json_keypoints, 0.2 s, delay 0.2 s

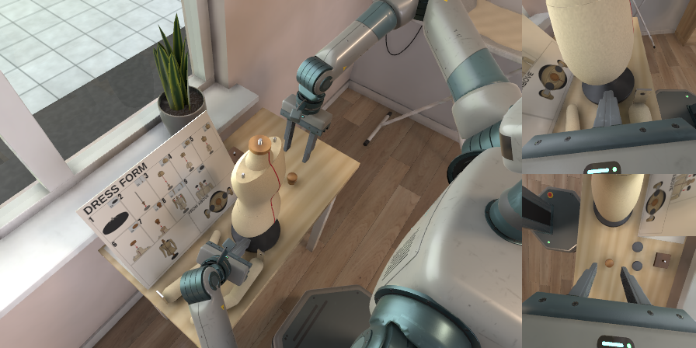R 483 -200 174, -1 10 -99, 100 1 -1, 56. L 458 67 29, 13 -75 -65, -99 -17 0, 0. Base. Camera 194 383 948, 34 -48 -81, -79 -62 4
{"right": {"points": [484.3, -212.6, 293.6, 445.4, -200.5, 174.5, 521.3, -200.1, 173.9]}, "left": {"points": [442.6, 156.5, 107.0, 448.6, 64.9, 29.1, 468.3, 68.3, 29.2]}, "base": [0.0, 0.0, 0.000]}

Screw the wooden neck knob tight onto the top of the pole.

{"right": {"points": [491.3, -213.5, 210.6, 453.1, -218.9, 90.8, 528.3, -208.8, 90.4]}, "left": {"points": [443.0, 154.7, 100.4, 448.5, 63.9, 21.5, 468.2, 67.3, 21.5]}, "base": [0.0, 0.1, 0.000]}
